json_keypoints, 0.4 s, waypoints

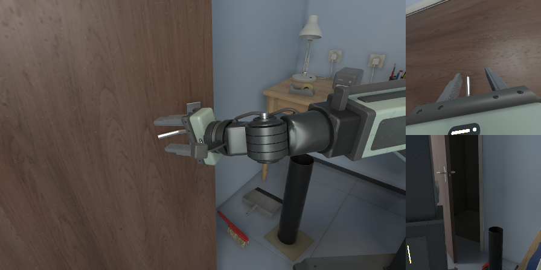R 775 -34 1063, 76 -60 -27, 26 -10 96, 60. Camera 691 476 1350, 0 -87 -50, -100 3 -4
{"arm": {"points": [684.7, 37.8, 1094.6, 765.1, -29.9, 1024.1, 785.5, -38.3, 1101.3]}}

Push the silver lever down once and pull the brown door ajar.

{"done": true}
